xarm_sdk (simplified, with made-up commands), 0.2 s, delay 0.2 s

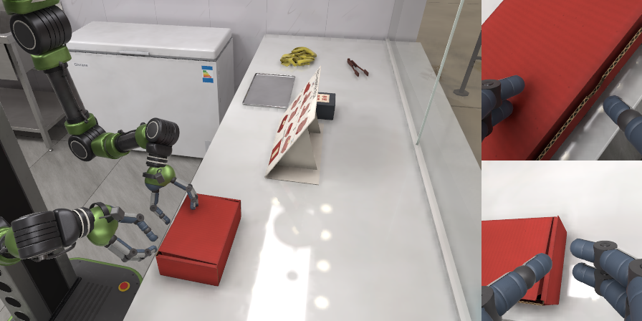R 545 -198 1003, 71 27 -65, 18 -96 -20, 16, tips 0 -17 146, 12 16 146, -12 16 146. L 522 22 891, 57 -34 -75, -76 -56 -33, 72, tips 0 45 146, 12 -39 147, -12 -49 146. Base. Camera 887 -710 1661, -19 78 -60, 97 23 -1
right.set_servo_cartesian([544.5, -197.6, 1003.2, -162.8, -46.8, -2.3])
right.set_gripper_position(107)
right.move_thumb(0.0, -17.1, 145.7)
right.move_index(11.5, 15.8, 146.4)
right.move_middle(-11.5, 16.1, 146.4)
left.set_servo_cartesian([522.1, 21.9, 890.5, -156.3, -35.3, -68.0])
left.set_gripper_position(484)
left.move_thumb(0.0, 44.6, 145.7)
left.move_index(11.5, -39.3, 146.9)
left.move_middle(-11.5, -49.4, 146.1)
base.move(0.0, 0.0, 0.0)

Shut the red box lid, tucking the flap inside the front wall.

right.set_servo_cartesian([544.7, -197.8, 1003.0, -162.6, -46.8, -2.4])
right.move_thumb(0.0, -17.4, 145.8)
right.move_index(11.5, 16.2, 146.5)
right.move_middle(-11.5, 15.5, 146.5)
left.set_servo_cartesian([520.0, 21.7, 877.1, -156.9, -35.2, -67.6])
left.set_gripper_position(467)
left.move_thumb(0.0, 44.7, 145.7)
left.move_middle(-11.5, -43.8, 146.1)
base.move(-0.1, 0.1, 0.0)
